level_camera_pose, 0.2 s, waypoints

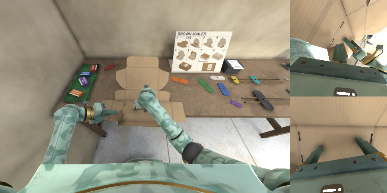R -6 550 311, -7 94 32, 98 0 21, 110. L -175 503 248, 67 64 37, 56 -77 30, 0. Base. Head 0 54. Camera 568, 0 81 58, 100 0 0
R499638328493594532598500521110 L456626312567564537556423530000 B500500500 E500500

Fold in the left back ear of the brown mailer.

R499640327492595531597501522110 L448627321568565533559424529000 E501500
